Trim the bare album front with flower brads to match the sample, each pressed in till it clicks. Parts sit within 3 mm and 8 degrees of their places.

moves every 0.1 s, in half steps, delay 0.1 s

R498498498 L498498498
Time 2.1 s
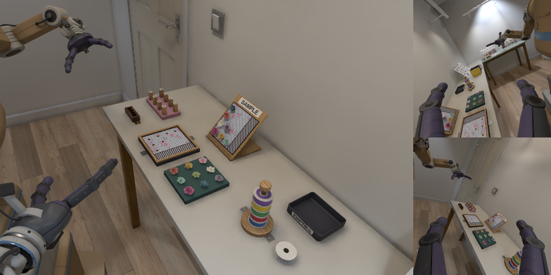C537 R447599354514507599590457490126t500426646i500574647e387614268 L413598484549507413419540457126t500575646i500426647e325605526

R498492498 L498492498
R498478500e502480500 L498476498e508488497
R498462500e500462500 L498460500e510474495
R498452498e500454498 L496452500e510464497
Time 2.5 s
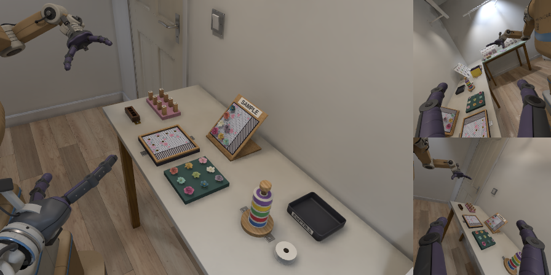C537 R447595354514507599590457490126t500426646i500574647e387610268 L413593484549507413419540457126t500575646i500426647e327602525

R496450498e502454498 L496450498e510466497
R496454498e502458500 L498454498e508464497
R498466498e498460500 L500466498e506464498
R500484498e498476500 L498484498e504480498
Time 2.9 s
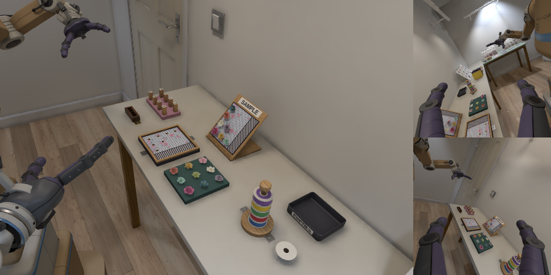C537 R447586354514507599590457490126t500426646i500574647e387600268 L413584484549507413419540457126t500575646i500426647e328594525

Le504496500
R498498500
L498496500
hold
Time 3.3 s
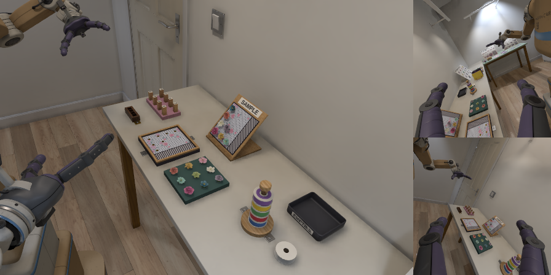C537 R447585354514507599590457490126t500426646i500574647e387599268 L413584484549507413419540457126t500575646i500426647e328594524

hold
B504497502
B511491505
B520484509
B528478513
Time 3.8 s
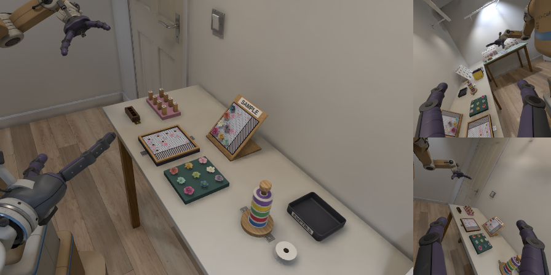C537 R450585354513507599590457491126t500426646i500574647e394599266 L415584484550507414420540456126t500575646i500426647e332594522

B534472516
B540468518
B545465521
B545465521
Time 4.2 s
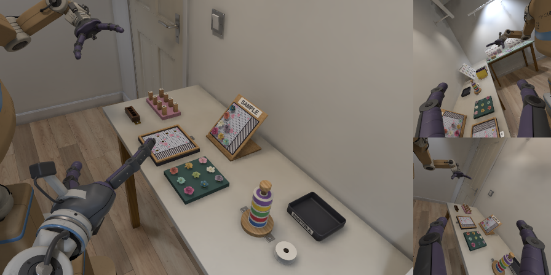C537 R471585350508507599590457496126t500426646i500574647e420599259 L429584478554507416422540452126t500575646i500426647e344594511

R496496500 B547463521
B546464521
B542467520
B537471517
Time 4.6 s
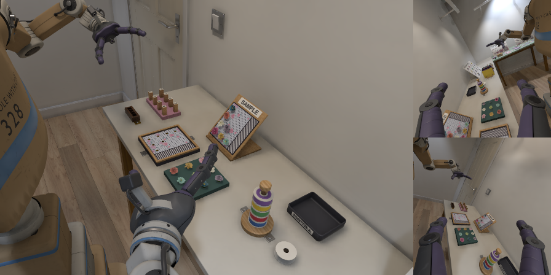C537 R497585347501507600590457502126t500426646i500574647e451599253 L447584472560507420425540447126t500575646i500426647e359594500

B531475514
B524480511
B517486508
B508494504
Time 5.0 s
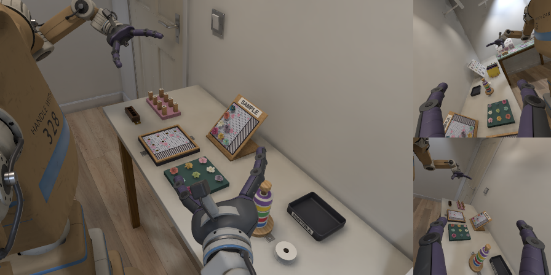C537 R513585346497507600590457505126t500426646i500574647e468600251 L458584469563507423427540445126t500575646i500426647e368594494

hold
hold
hold
hold
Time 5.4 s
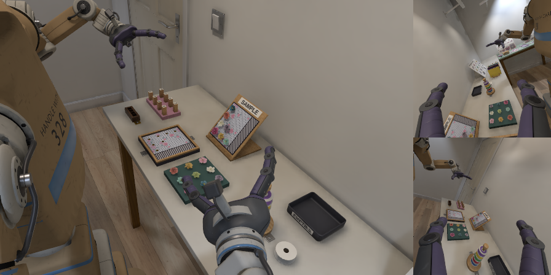C537 R513585346497507600590457506126t500426646i500574647e469599251 L458584469563507423427540444126t500575646i500426647e368594494

hold
hold
hold
L504512494t500497500i500504500e496496500
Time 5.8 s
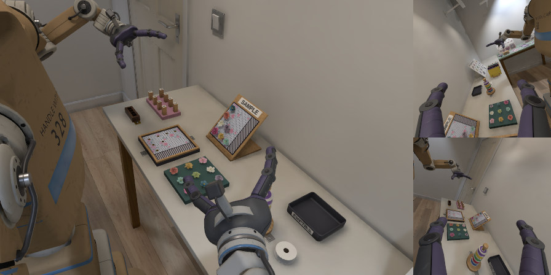C537 R514585346497507600590457506126t500426646i500574647e469599251 L459584469563507423427540444126t500575646i500426647e368594494

L513530487t500488500i500512500e494496500
L527552480502498504500t500488500i500512500e502506498
L536572473505494510500t500490500i500511500
L540584469507488520500t500493500i500511500
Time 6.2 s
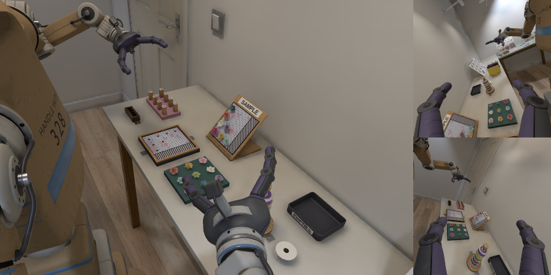C537 R514585346497507600590457506126t500426646i500574647e469600251 L463593466563509423427539444109t500563646i500438647e369595494

L540582467508484529500t500494500i500511500
L538578467510482533500t500495500i500511500
L534570471512482533500t500494500i500511500
L532566474512482533500t500493500i500511500
